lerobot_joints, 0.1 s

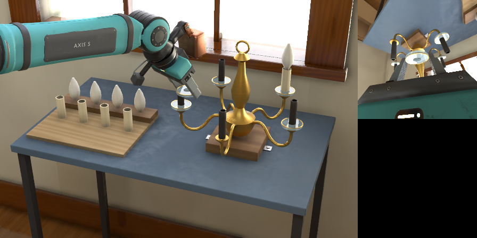R joints 29 -12 111 0 47 0, 582 -292 238, 48 -27 -84, 49 87 1, 56. Base. Camera -699 -711 912, 82 28 -49, 32 -95 -1
{"j1.pos": 29.3, "j2.pos": -11.6, "j3.pos": 111.0, "j4.pos": 0.1, "j5.pos": 47.2, "j6.pos": 0.3, "grip.pos": 51, "forward.pos": 0.0, "left.pos": 0.0, "turn_left.pos": 0.0}

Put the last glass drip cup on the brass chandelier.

{"j1.pos": 35.3, "j2.pos": -8.4, "j3.pos": 107.8, "j4.pos": -0.3, "j5.pos": 47.3, "j6.pos": 0.1, "grip.pos": 47, "forward.pos": 0.0, "left.pos": 0.0, "turn_left.pos": 0.0}
